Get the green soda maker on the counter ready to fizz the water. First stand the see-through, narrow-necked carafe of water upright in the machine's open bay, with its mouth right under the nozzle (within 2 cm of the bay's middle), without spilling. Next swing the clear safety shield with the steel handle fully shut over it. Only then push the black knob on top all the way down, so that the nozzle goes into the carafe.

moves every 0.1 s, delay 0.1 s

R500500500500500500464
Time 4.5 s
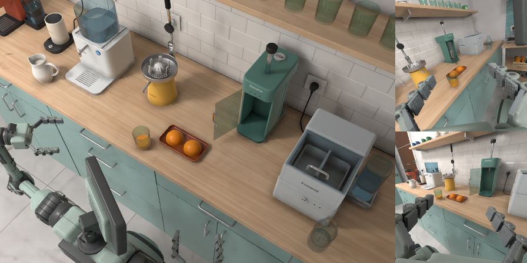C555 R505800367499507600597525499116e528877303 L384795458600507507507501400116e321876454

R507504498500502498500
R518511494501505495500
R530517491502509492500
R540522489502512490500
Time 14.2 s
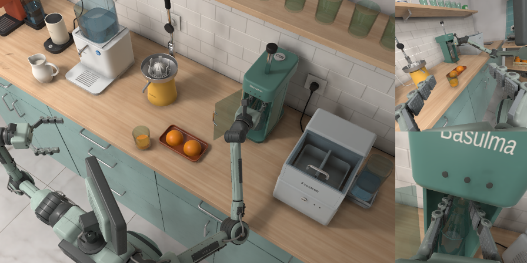C555 R570800508549510586587500450038e538847388 L384795458600507507507501400116e321876454

R500504501
R500503500500500500515
hold
R500501499
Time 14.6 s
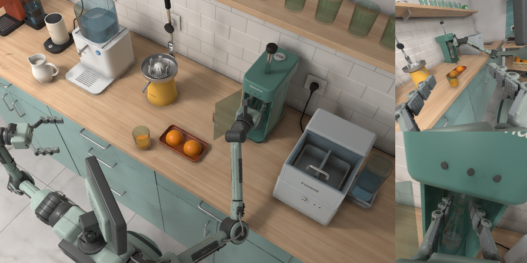C555 R571802508549510586587500451038e538848388 L384795458600507507507501400116e321876454

hold
R500501500
hold
hold
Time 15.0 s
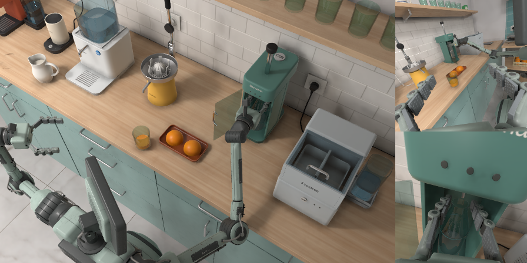C555 R571802508549510586587500450054e538848388 L384795458600507507507501400116e321876454

hold
hold
hold
hold
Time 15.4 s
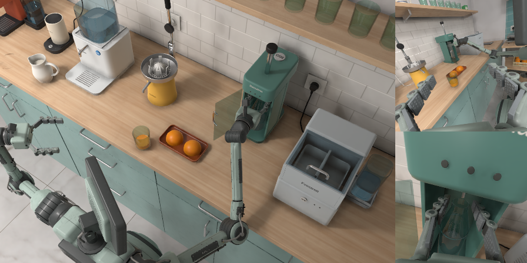C555 R571802508549510586587500450054e538848388 L384795458600507507507501400116e321876454

hold
hold
R495500493
R489499484
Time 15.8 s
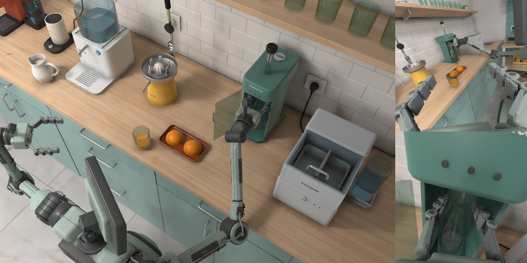C555 R570802508549510586587500450054e538848387 L384795458600507507507501400116e321876454

R484498472
R479496465499500500473e511506478
R475486466495499502500e510491486
R473474473491499505460e505474501
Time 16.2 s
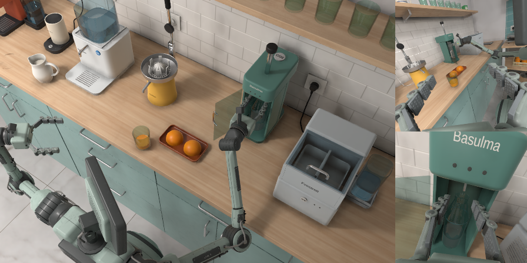C555 R562801496549511586587500451054e542849380 L384795458600507507507501400116e321876454

R471464486488500507460
R468461498485502508460
R462466508484504508460
R456474514485506508460e471436534
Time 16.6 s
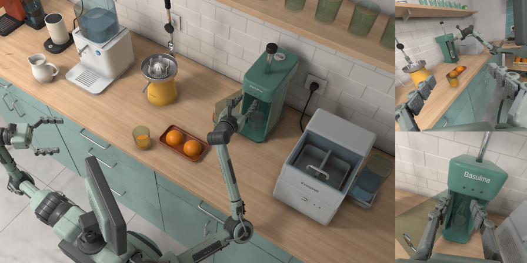C555 R551788491548529583587500450040e540834387 L384795458600507507507501400116e321876454

R452487516487508508500e471437523
R452498515489510508500e468444519
R455512512490511508500e469458516
R462523508490511508500e472472514
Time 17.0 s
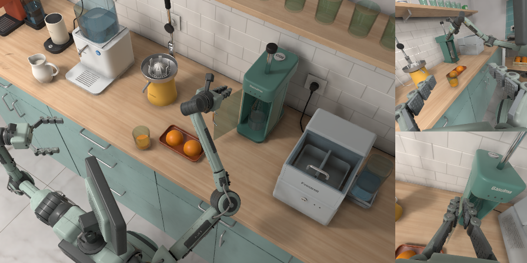C555 R528782499552553567579500438000e523804402 L384795458600507507507501400116e321876454

R477530501492510507500e484488508
R491532494494507506500e498501502
R504523487496504504500e510503493
R512511482e517499485
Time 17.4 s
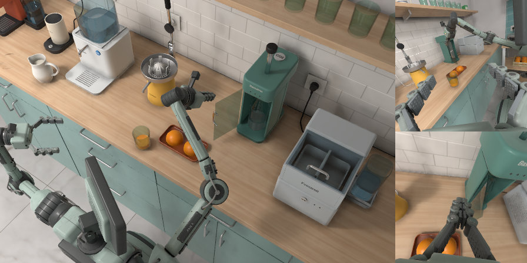C555 R520795498555565553570500428000e521802403 L384795458600507507507501400116e321876455

R515503479e520500481
R517501477499499501500
R523500474499498501500
R530500473499498501500
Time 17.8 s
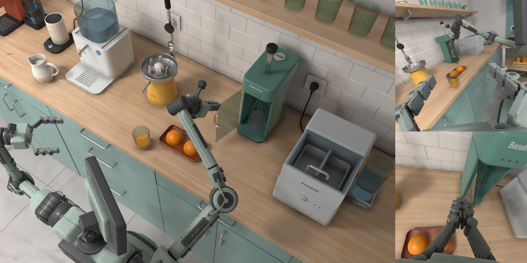C555 R526796489554566553570500428000e530803393 L384795458600507507507501400116e321876454

R537501476499498501500
R540500482499497501500
R543500490
R545500497499498500500
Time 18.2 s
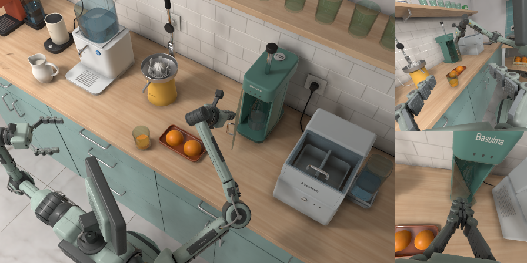C555 R542796479551567554573500431000e539806382 L384795458600507507507501400116e321876454

R543500505499498500500
R540500510500498500500
R532500514500498500500
R525500515
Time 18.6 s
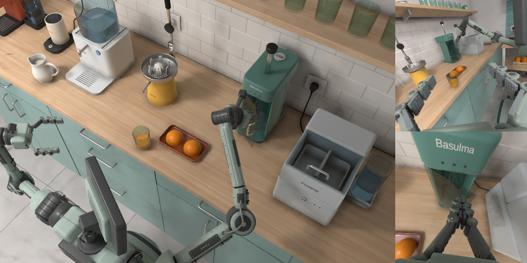C555 R561796481549568555575500434000e540807381 L384795458600507507507501400116e321876454

R517499513
R511499511500499499500
R507499509
R505499507
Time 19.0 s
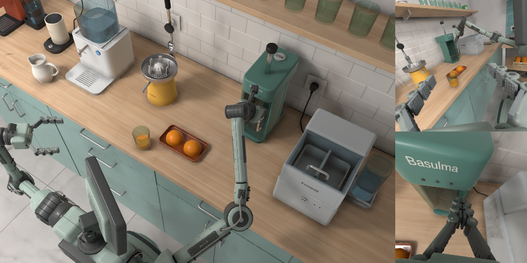C555 R568796486548568555576500435000e537806385 L384795458600507507507501400116e321876454

hold
hold
hold
hold
R494492493501500500500
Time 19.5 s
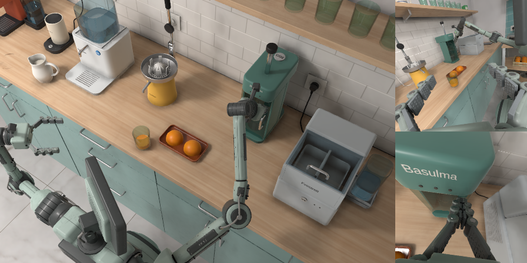C555 R569796487548568555576499435000e537806385 L384795458600507507507501400116e321876455

R488482486502499499500
R486466487504498497500
R488455494507497495500
R491451501508496494500
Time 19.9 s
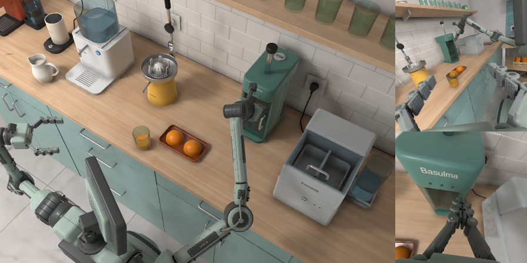C555 R564785483549563560577500436000e537801382 L384795458600507507507501400116e321876455

R495450505509496493500
R498449509510497493500
R500449513511497493500
R502450516512498492500
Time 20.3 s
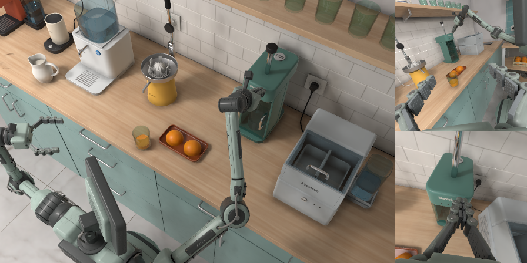C555 R563763486552549570580500441000e532793384 L384795458600507507507501400116e321876454

R504451517513498491500
R505453520514498490500
R507454523515499490500
R509458527515499490500
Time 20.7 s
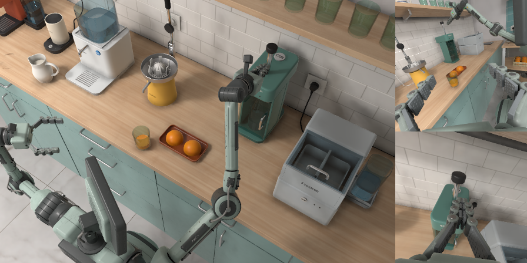C555 R565742494554528579582500443000e524786389 L384795458600507507507501400116e321876455

R511464529515499491500
R511482527512499493500
R510499522507500495500
R508513514
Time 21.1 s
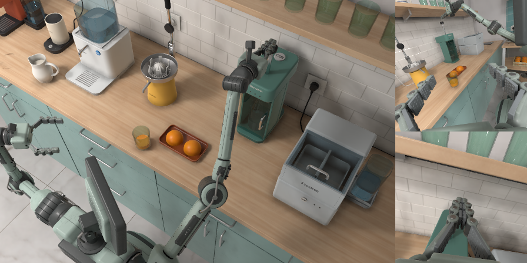C555 R569730505555508583583501445000e515784396 L384795458600507507507501400116e321876454

R503522506
R502529501499500501500
R501533500497500502500
R501537501496500503500
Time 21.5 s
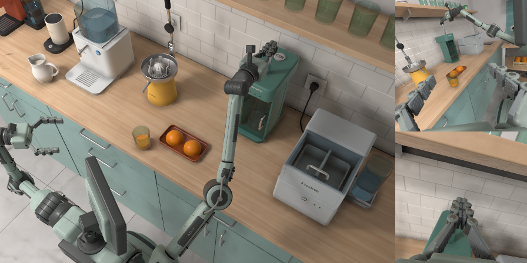C555 R570739507556507583583500444000e525792393 L384795458600507507507501400116e321876454

R501539502495500504500
R501537502495500503500
R501532502496500503500
R501526502496500503500
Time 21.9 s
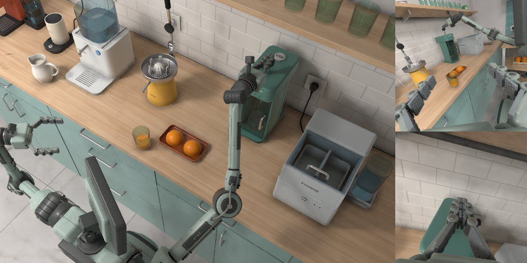C555 R570754507555513582583500444000e531800391 L384795458600507507507501400116e321876454

R501519502
R501513501
R501509501
hold
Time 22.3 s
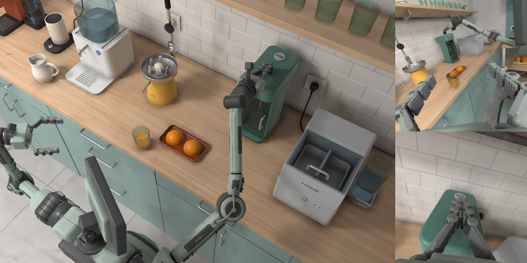C555 R570761507555516582583501444000e533802390 L384795458600507507507501400116e321876455

hold
R498491498498499501540
R494480492498499501540
R486473480499500500540
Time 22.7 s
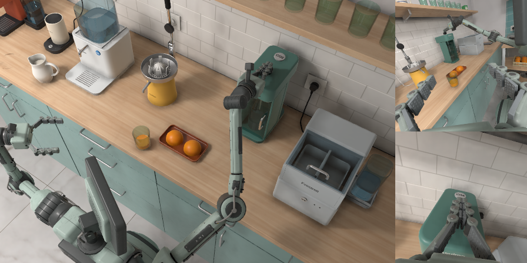C555 R570759507554518582583500445000e531800390 L384795459600507507507501400116e321876455

R481477471499500500540
R481483468500500500540
R482488469500500500540
R484491474500500500540
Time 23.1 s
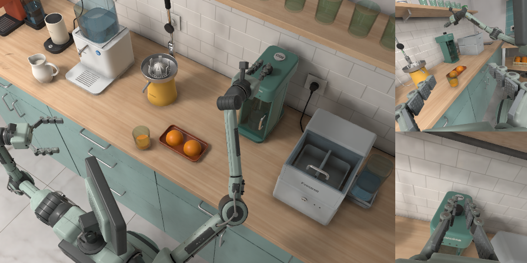C555 R562750495554518582583500445031e535797382 L384795458600507507507501400116e321876455

R487494480499500500540
R493498490499500501540
R498499497500500501540
R500500500500500500540
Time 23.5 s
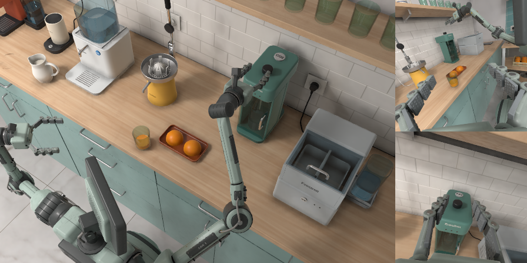C555 R557748488555518582583500445071e537797379 L384795458600507507507501400116e321876455

R500500500500500500539
hold
hold
hold
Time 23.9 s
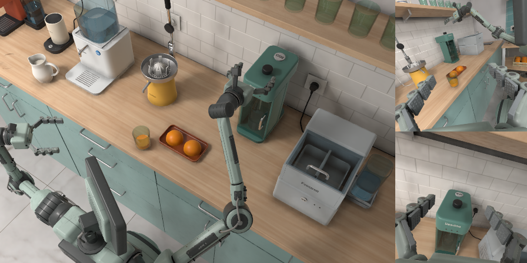C555 R557747488555518582583500445116e537797379 L384795458600507507507501400116e321876455

hold
hold
hold
hold
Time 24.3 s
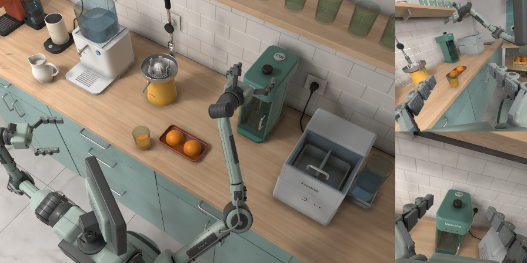C555 R557748488554518582583500445116e537797379 L384795458600507507507501400116e321876454

hold
hold
hold
hold
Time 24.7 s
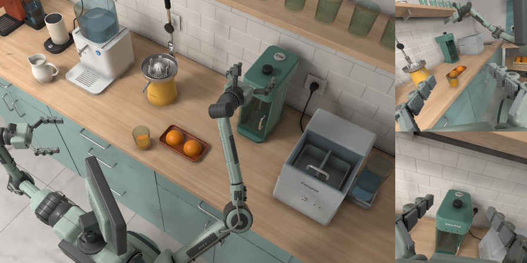C555 R557748488554518582583500445116e537797379 L384795458600507507507501400116e321876454

done
